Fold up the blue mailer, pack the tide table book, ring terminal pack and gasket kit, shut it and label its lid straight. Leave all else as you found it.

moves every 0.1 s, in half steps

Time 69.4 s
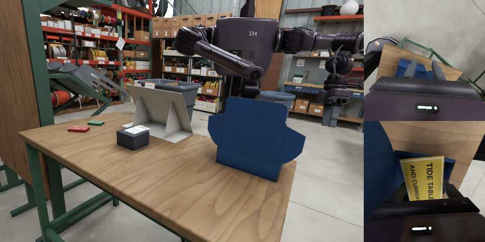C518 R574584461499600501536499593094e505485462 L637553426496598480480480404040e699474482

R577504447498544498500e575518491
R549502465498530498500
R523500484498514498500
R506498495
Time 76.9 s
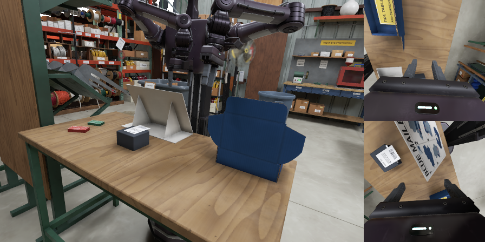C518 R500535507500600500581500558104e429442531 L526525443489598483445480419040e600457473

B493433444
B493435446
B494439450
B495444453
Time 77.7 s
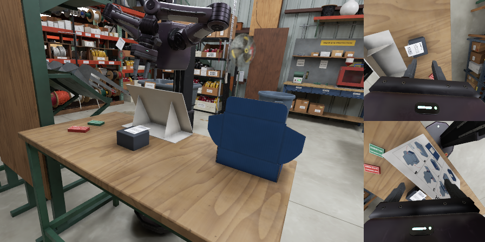C518 R445535554500600500595500531104e387442593 L451525485484598487423480440040e536457489

B499477480
B499484487
B499492494
hold
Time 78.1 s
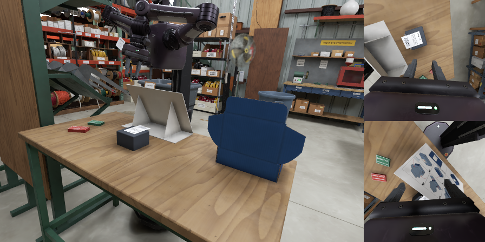C518 R438535562500600500596500527104e383442603 L441525493484598488420480443040e526457493

hold
hold
hold
hold
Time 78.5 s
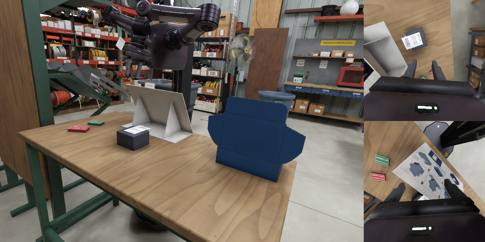C518 R440535561500600501596500527104e383442603 L443525492483598488420480443040e526457493

hold
hold
hold
hold
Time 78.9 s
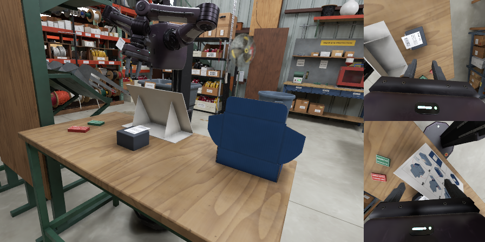C518 R439535562500600500596500527104e383442603 L442525493483598488420480443040e526457493

L467528515504488502540e463480489
L429558531509478505540e422466481
L411570536509474505540e403474477
L411568534509474505540e400494479
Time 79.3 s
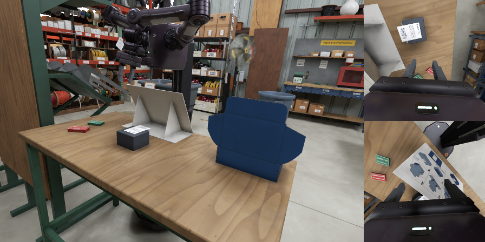C518 R439535562500600500596500527104e382441603 L430535497483598491429481432049e512452490

L415570534511474507534e406518481
L417568534511472509500e408532484
L419568534509472507500e405534491
L417568536509474507500e401532499
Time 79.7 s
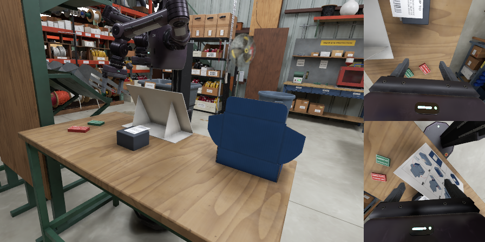C518 R439535562500600500596500527104e383442603 L411551503480598494445484418083e491456487

L415568536509474507500e404532507
L413568534509472507500e411534512
L413568534509472507500
L415568534511474507500
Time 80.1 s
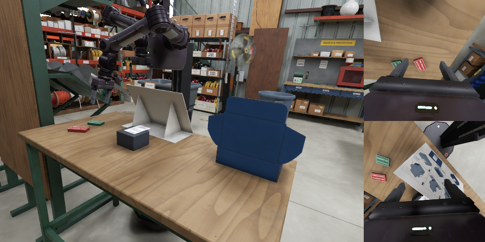C518 R439535562500600500596500527104e383442603 L392566510477597496464488407083e470464489

L417568534511474507500
L415568532509472507500
L415568532509472507500
L415566534509474507500e429560553
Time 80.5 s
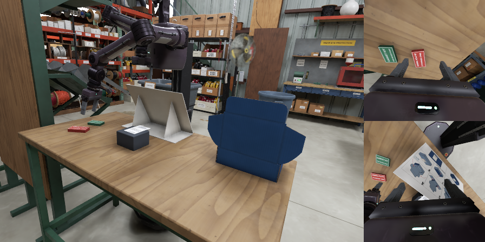C518 R439535562500600500596500527104e383441603 L374582516473596499484495401083e454478497

L421562531507476507500e433556558
L430554527507478507500
L454536518505484506500
L477516510502492504500
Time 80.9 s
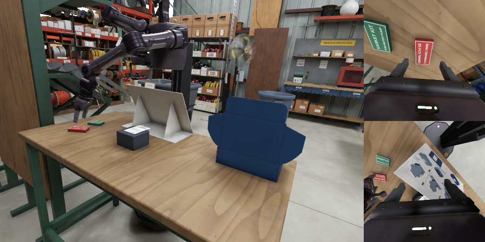C518 R439535562500600500596500527104e383441603 L359594522470595500500500400083e443488507

L492504503
hold
hold
hold
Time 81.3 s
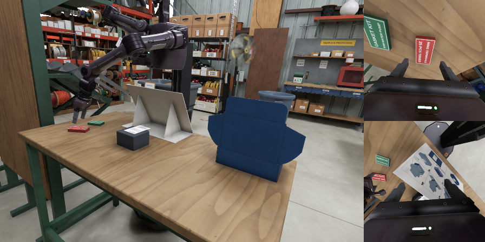C518 R439535562500600500596500527104e383441603 L358595522469595500501500400083e442489508

hold
hold
L502498502
L502498500
hold
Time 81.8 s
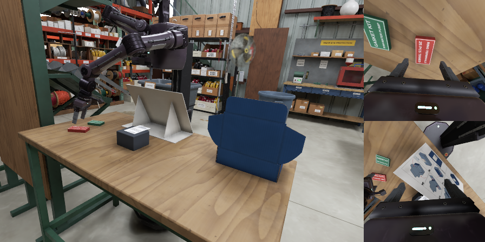C518 R439535562500600500596500527104e383441603 L358595522469595500501500400083e442489508

hold
hold
L499528506
L497558510
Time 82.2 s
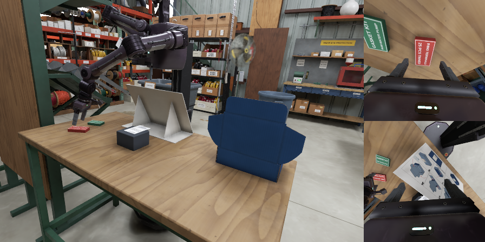C518 R439535562500600500596500527104e383441603 L358599522469595500501500400083e442491509

L499564508
L498550504
L502528502
hold
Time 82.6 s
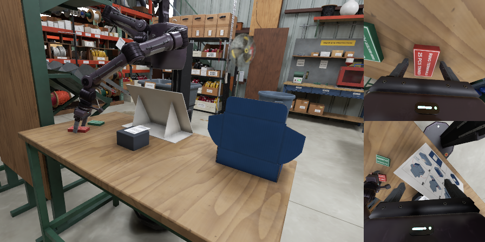C518 R439535562500600500596500527104e383441603 L357608523469595500501500400083e440499515

hold
L502498504500500500460
L500498502500500500460
L500498502500500500460
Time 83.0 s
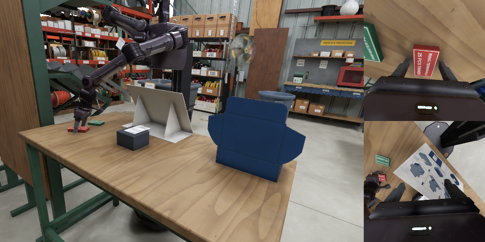C518 R439535562500600500596500527104e383441603 L357608523469595500501500400078e440499515

L502498502500500500460
L502498504500500500460
L502498504500500500490
L502498502500500500490
L502498502498500500490
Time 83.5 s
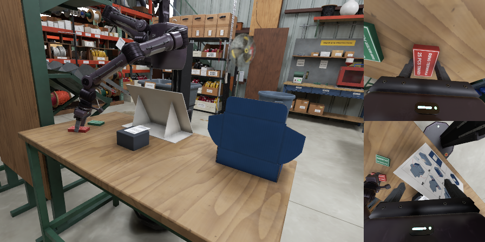C518 R439535562500600500596500527104e383441603 L357608523469595500501500400054e440499515

hold
hold
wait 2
R456484498500486500479e481478536 L508458501e502470482
R409466494500472500500e474452569 L520422498e516444454
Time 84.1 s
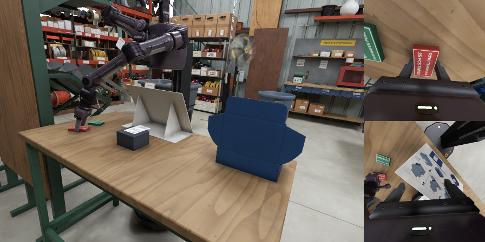C518 R435534561500600501595500531104e382440605 L358605523469595499501500400054e441496513

R391460494500468500500e473454577 L551420489e544442434
R393466496500468500500e474470567 L587442484e569454425
R395484494500464500500e477486552 L606454478e584460428
R399508489500462500500e481498534 L614458477e589464438
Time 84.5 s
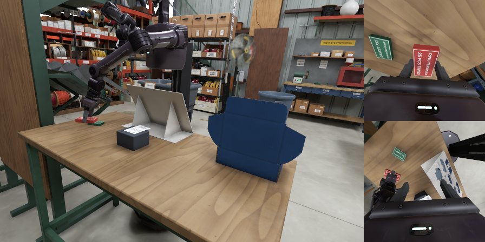C518 R411528559501600500584499554083e376432620 L374591519469595499501499400054e455484497

R411544492500462502500e475524512 L614462475e593468445
R425574495498462502500 L612462475e598472457
R440594498500464502500 L610462478e605474464
R448600499500468502500 L611462480e610472472
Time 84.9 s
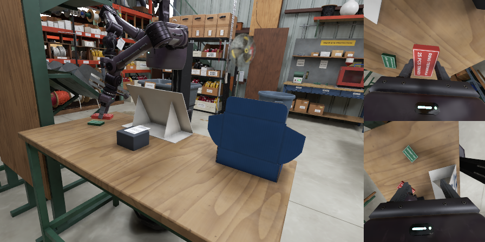C518 R394542557500600501565499576083e371439620 L399583514469595499501499400054e478477486

R452602498498468500500 L613462479e615474481
R452602498498468500500 L612462477
R454602498498468502500 L612462477
R454602498498468502500e484580479 L605466482
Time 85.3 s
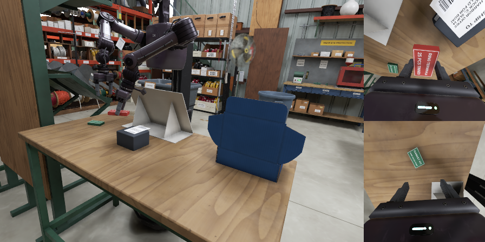C518 R382565556500600501545499589083e369450615 L423575509469595499501500400054e507473485

R452602498498466500500e479596490 L563478490e582510518
R452602498498468500500e487598489 L522492498
R452598498498470500500e495592490
R458588498498472500500e499584490
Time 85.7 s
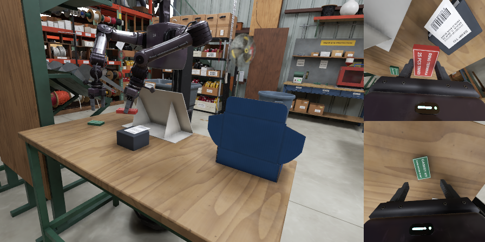C518 R372587555500600500522500597083e365470614 L431572507469595499501500400054e518475488

R474556498498482500500e503556492
R494524501500492502500e504534500
R502504502e502518500
R502502504e504506496
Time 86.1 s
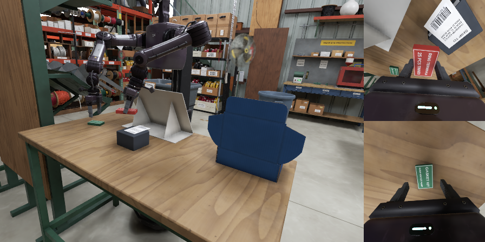C518 R368595555500600500514500599083e365479613 L431573507469595499501500400054e518475488

hold
hold
hold
hold
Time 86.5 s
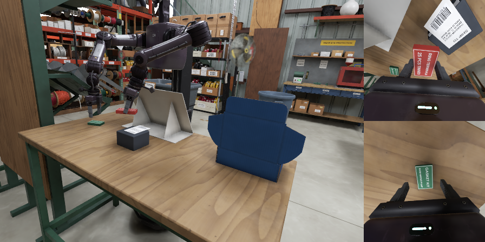C518 R368595555500600500514500599083e366478613 L431573507469595499501500400054e518475488

R500528504
R498556504
R500564504e514564497
R498552502e514554497
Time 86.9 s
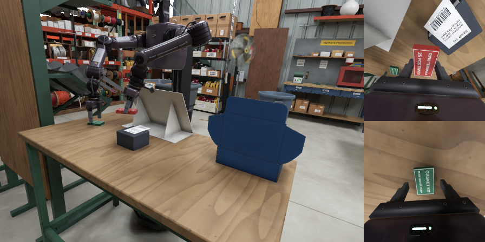C518 R368605555500600500514500599083e367487612 L431573507469595499501500400054e518475488

R499530506
R502506504498500500500
hold
R500496502500500500460
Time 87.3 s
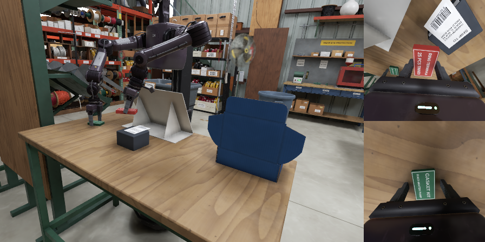C518 R368609555500600500514500599083e368490612 L431572507469595499501500400054e518475488

R500498502500500500460
R500500502500500500460
hold
R500498504500500500460
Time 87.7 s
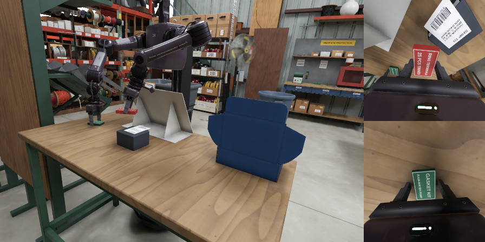C518 R367609555500600500514500599065e368490612 L431573507469595499501500400054e518475488

R502498504498500500460
R500498504498500500460
R500498502500500500490
R500498502500500500490
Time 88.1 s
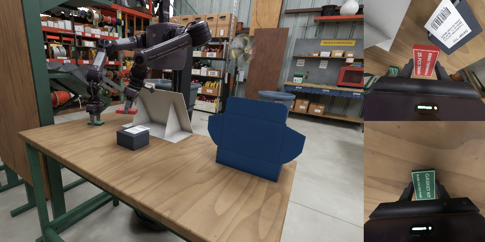C518 R367609555500600500514500599054e368490612 L431573507469595499501500400054e518475488

R502498502500500500490
hold
hold
R500498504
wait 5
R500498502
hold
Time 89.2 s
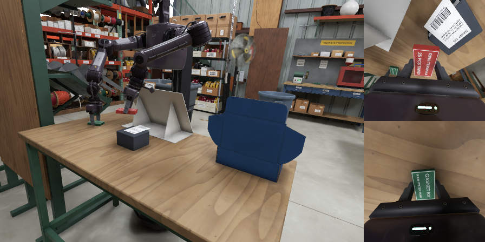C518 R367609555500600500514500599054e368490612 L431573507469595499501500400054e518475488

hold
hold
R500458502 L500452502
R498416500 L500406502
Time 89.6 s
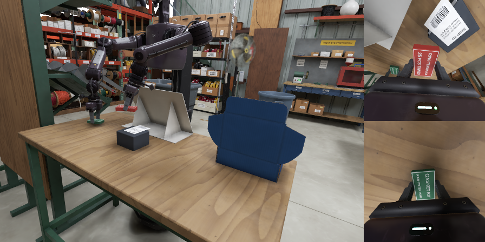C518 R367603554500600500514500599054e367488613 L431566507469595499501500400054e520474489

R490394497 L502388504
R483392494 L502388504
R479390488e494432503 L500390502
R475388486 L498390502
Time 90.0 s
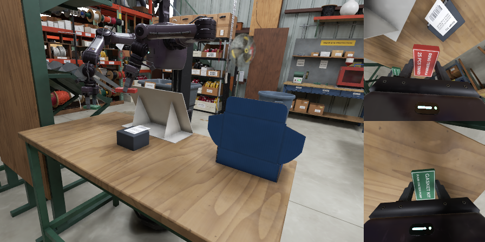C518 R363579552500600500514500599054e364473616 L431542507469595499501500400054e524471490

R474388484 L500390502
R477388486 L500396502
R477388486 L500434504
R477388486 L501474506
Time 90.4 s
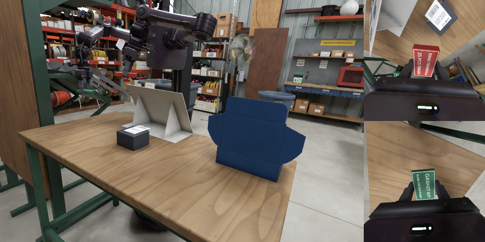C518 R358558548500600500514500599054e364460618 L431525507469595499501499400054e523467490

R477388486
R475388486e531436483
R476388484e540430478 Le498492500
R479394486e546434476
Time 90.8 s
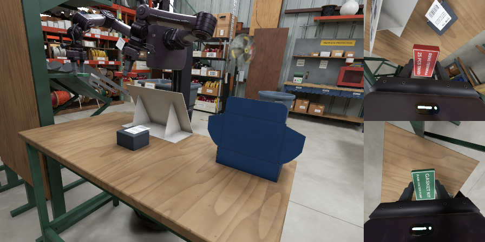C518 R352530544500600500514500599054e370446616 L431525507469595499501500400054e523466490

R487434495e532460481
R496478502e513490489
Re503504492
hold
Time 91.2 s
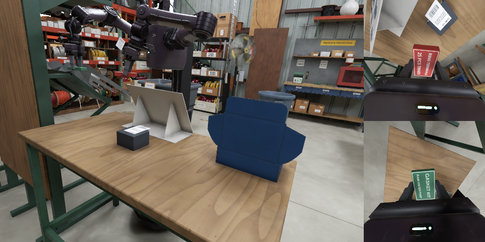C518 R351525543500600500514500599054e374440615 L431525507469595499501499400054e523466490

hold
hold
hold
R505500506
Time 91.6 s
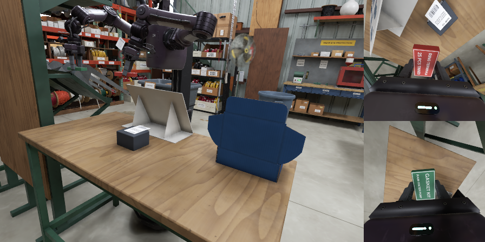C518 R351525543500600500514500599054e374440615 L431525507469595499501500400054e523466490

R503500506
hold
hold
B500501500
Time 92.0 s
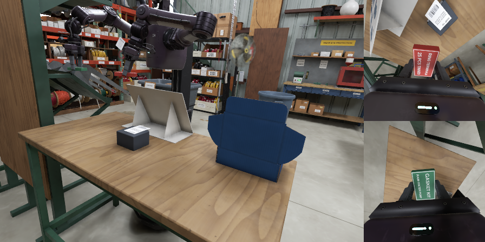C518 R351525543500600500514500599054e374440615 L431525507469595499501499400054e523466490

B498504501
B496509503
B493514505
B491519507
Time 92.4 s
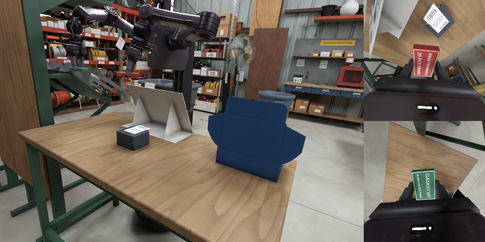C518 R354525541500600500513500599054e377440612 L435525505469595499502499400054e528466489

B489524509
B488529510
B486532512
B484536513
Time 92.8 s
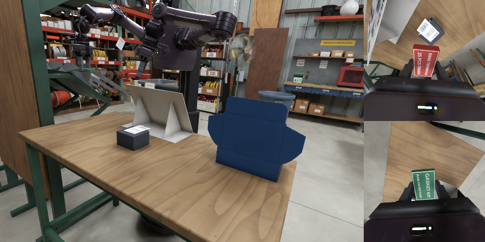C518 R371525528500600500509500600054e389440602 L453525496469595498505499400054e543466484

B482540514
B480544515
B478546517
L504498502 B477549518
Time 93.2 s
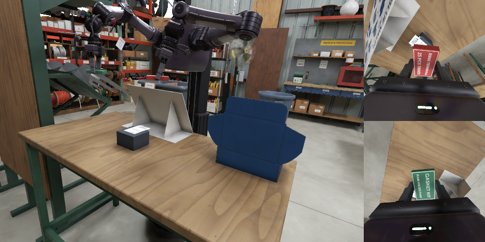C518 R394525513500600500505500600054e407440588 L477525484469595496510499401054e567466477

B476552519
B475554520
B474556520
B474558521
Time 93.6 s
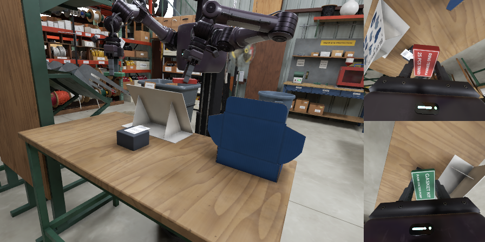C518 R420525497500600500499500600054e432440571 L504525473469595495516500401054e598466470

B473559521
B473559522
B472559522
B472560522
